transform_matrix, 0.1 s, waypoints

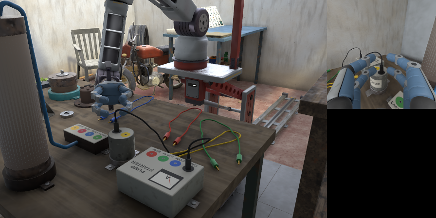R 949 189 132, 62 79 1, 79 -62 4, 24, tips 18 -20 146, 18 20 146, -18 20 146, -18 -20 147. Camera 1405 703 395, -73 -57 -38, -61 80 -1
matrix: -0.035 0.786 0.617 0.949 0.015 -0.617 0.787 0.189 0.999 0.037 0.009 0.132; gripper: 0.024; thumb: 0.018 -0.020 0.146; index: 0.018 0.020 0.146; middle: -0.018 0.020 0.146; ring: -0.018 -0.020 0.147

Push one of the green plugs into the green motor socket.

matrix: -0.121 0.842 0.525 0.942 0.081 -0.519 0.851 0.182 0.989 0.145 -0.005 0.154; index: 0.018 0.021 0.146; ring: -0.018 -0.022 0.147
